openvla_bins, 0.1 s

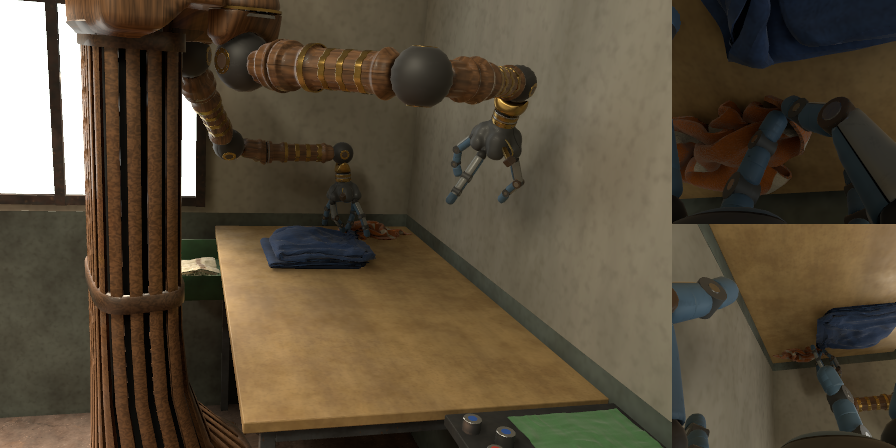R 366 -103 1598, -15 76 64, -73 -52 45, 112, tips 0 -66 179, 144 0 159, 0 66 179, -146 0 158. L 34 13 2382, 4 96 27, -74 21 -64, 0, tips 0 10 180, 116 0 177, 0 -9 180, -116 0 177. Base. Camera 1484, 7 -96 -26

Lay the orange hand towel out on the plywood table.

128 128 128 128 128 128 147 128 128 128 128 128 128 128 128 128 128 128 128 130 122 128 128 128 128 0 128 128 128 128 128 128 128 128 128 128 128 128 128 128 128
